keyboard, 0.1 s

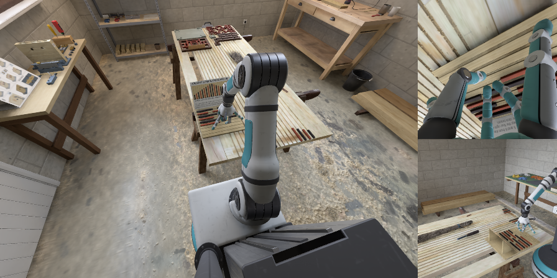R 112 721 635, 1 100 0, -40 0 92, 19, tips 0 -17 146, 108 -35 134, 11 15 146, -10 14 146, -110 -36 132. Base. Head -15 56. Camera 1538, 0 83 56, 100 0 0

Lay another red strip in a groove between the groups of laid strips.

> a23 f3 w3 e2
